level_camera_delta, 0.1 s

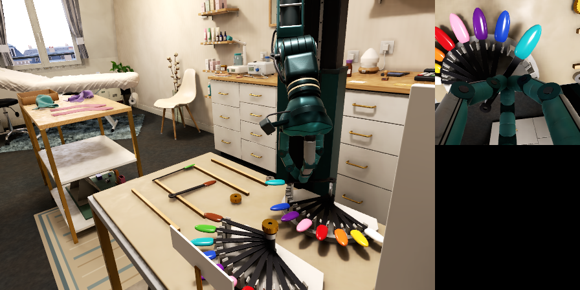R 158 270 518, 0 100 0, 2 0 100, 0, tips 0 -9 153, 6 4 152, -6 4 153. Base. Camera 377, -2 35 93, 100 6 0

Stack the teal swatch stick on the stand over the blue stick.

R500503500500500500500t500508496i489494493m511494493 B500500500
